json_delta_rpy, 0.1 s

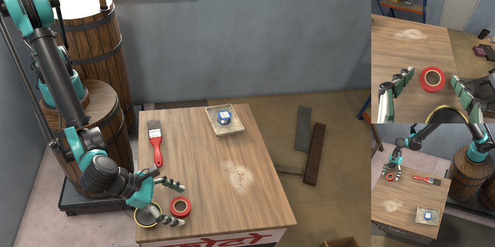R 817 424 23, 9 78 -62, 99 -11 0, 94. Camera 1201 403 754, -70 7 -71, 10 99 0

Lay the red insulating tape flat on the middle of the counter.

{"arm": {"position": {"x": -0.2, "y": -0.7, "z": 0.1}, "grip": 0.47}}
